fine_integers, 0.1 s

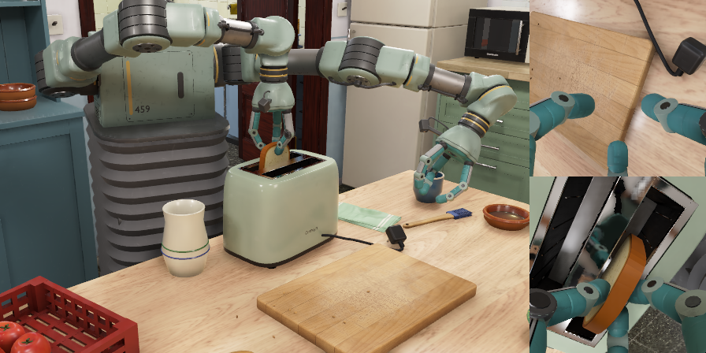R 314 207 222, 0 0 -100, -91 -42 0, 12, tips 0 -15 146, 12 7 145, -12 7 145. L 520 479 158, 3 -62 -78, -89 34 -31, 43, tips 0 30 147, 26 -15 146, -26 -15 147. Camera 1464 -273 590, -88 35 -33, 37 93 1
31426,20676,22235,-26493,16845,-7,1196,0,-1482,14599,1183,679,14518,-1164,681,14513,52024,47911,15828,14229,-22971,8233,4332,0,2990,14673,2563,-1461,14647,-2560,-1482,14667

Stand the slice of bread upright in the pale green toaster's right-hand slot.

31388,20691,20704,-26491,16836,-12,1094,0,-1486,14575,1147,637,14490,-1133,638,14487,52042,47905,15824,14223,-22970,8237,4368,0,2971,14699,2589,-1487,14656,-2550,-1495,14660
